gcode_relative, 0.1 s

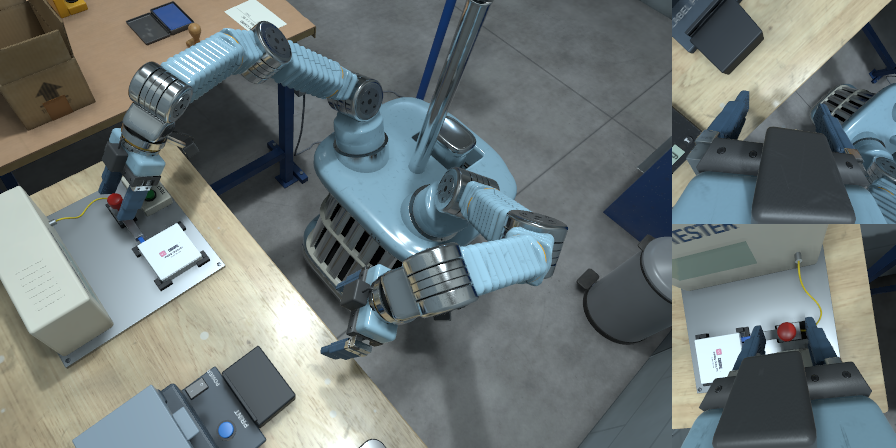R 718 -125 62, 59 0 -81, 0 -100 0, 58. L 560 293 94, 27 -35 -90, -80 -60 0, 94. Camera 768 439 775, -39 -35 -85, -76 64 9

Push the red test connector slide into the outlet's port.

T1 G91 G1 X-5.9 Y0.0 Z6.8 A-0.1 B0.1 C0.0 S94.0
T2 G91 G1 X0.0 Y0.0 Z0.0 A0.0 B0.0 C0.0 S94.0
